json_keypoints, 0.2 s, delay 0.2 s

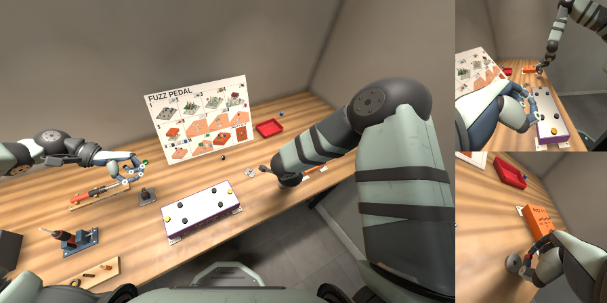R 465 -230 43, 0 -1 -100, 76 -65 1, 3, tips 15 27 90, 15 48 92, 5 37 53, -8 35 47. L 356 243 232, -56 -51 -66, -66 75 -1, 0, tips 14 -33 90, 17 -42 92, 6 -37 57, -8 -35 51. Base. Head 0 52. Camera 130 2 646, 62 0 -79, 0 -100 0
{"right": {"points": [464.9, -229.3, 162.7, 456.3, -222.9, 42.7, 473.8, -238.0, 42.8], "thumb": [15.0, 27.2, 89.7], "index": [15.4, 48.3, 91.6], "middle": [5.3, 37.5, 53.1], "ring": [-8.3, 34.9, 47.4]}, "left": {"points": [423.1, 303.5, 310.5, 349.7, 250.2, 231.4, 362.9, 235.2, 231.7], "thumb": [14.3, -33.4, 90.2], "index": [16.9, -42.5, 91.5], "middle": [5.5, -37.3, 56.7], "ring": [-8.3, -34.8, 50.6]}, "base": [0.0, 0.0, 0.000], "head": [-0.001, 0.900]}

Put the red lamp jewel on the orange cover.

{"right": {"points": [514.4, -283.9, 196.6, 506.8, -277.4, 76.6, 521.6, -290.9, 76.6], "thumb": [15.8, 32.1, 87.7], "index": [16.3, 43.6, 89.5], "middle": [5.3, 37.7, 52.7], "ring": [-8.3, 36.0, 47.1]}, "left": {"points": [423.0, 303.0, 310.6, 349.6, 249.7, 231.4, 362.9, 234.7, 231.8], "thumb": [14.4, -34.7, 89.5], "index": [16.1, -40.2, 90.0], "middle": [5.5, -37.3, 56.8], "ring": [-8.3, -34.7, 50.7]}, "head": [-0.002, 0.899]}
